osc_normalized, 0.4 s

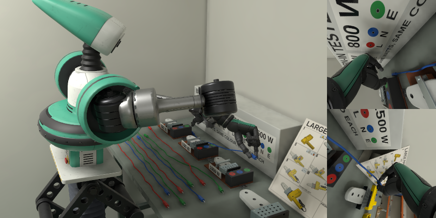R 535 -199 961, -10 -70 -71, 98 -18 4, 1, tips 14 35 125, 16 59 126, 7 44 67, -10 41 60, -22 40 54. L 600 335 872, -12 62 -77, -96 -26 -6, 12, tips 15 -28 124, 15 -66 126, 6 -44 74, -10 -41 66, -21 -39 59. Base. Camera -220 -1143 1559, 38 86 -34, 91 -41 -2

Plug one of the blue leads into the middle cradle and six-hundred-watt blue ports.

[0.012, -0.038, -0.003, 0.000, 0.000, 0.000, 1.00, 0.000, 0.000, 0.000, 0.000, 0.000, 0.000, 0.000, 0.000, 0.000, 0.000, 0.000, 0.000, 0.000, 0.000, 0.000, 0.003, -0.004, -0.045, -0.012, 0.005, 0.005, 0.77, 0.000, 0.000, 0.000, 0.000, 0.000, 0.000, 0.000, 0.000, 0.000, 0.000, 0.000, 0.000, 0.000, 0.000, 0.000, 0.000, 0.000, 0.000]
